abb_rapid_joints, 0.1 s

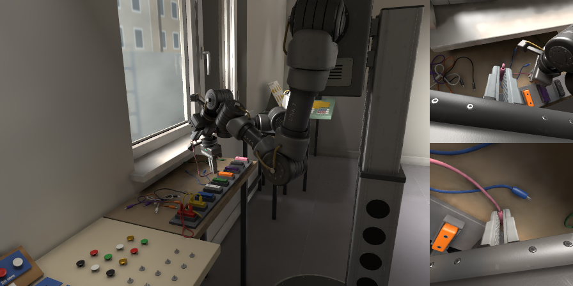R joints 23 -6 -24 68 3 -99 -31, 513 -107 755, -8 -11 -99, 79 -61 0, 8. L joints 6 -4 -21 120 -9 -84 6, 509 58 953, 62 -29 -73, -42 -91 0, 8. Torso joints 830. Base. Camera -20 1018 1235, 41 -87 -27, -91 -42 -2
T_ROB_R: MoveAbsJ [23.3,-6.0,-23.9,68.2,2.7,-98.6,-31.3], vmax, fine, tool0;
T_ROB_R: g_MoveTo 8.1;
T_ROB_L: MoveAbsJ [5.8,-4.1,-21.1,120.4,-9.5,-84.2,5.9], vmax, fine, tool0;
T_ROB_L: g_MoveTo 8.1;
Set_torso [829.8];
Set_base [0.0,0.0,0.0];

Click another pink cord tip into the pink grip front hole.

T_ROB_R: MoveAbsJ [20.9,-5.5,-22.3,75.4,2.6,-100.2,-32.0], vmax, fine, tool0;
T_ROB_R: g_MoveTo 0.2;
T_ROB_L: MoveAbsJ [5.8,-4.1,-21.2,120.4,-9.5,-84.2,6.0], vmax, fine, tool0;
T_ROB_L: g_MoveTo 0.4;
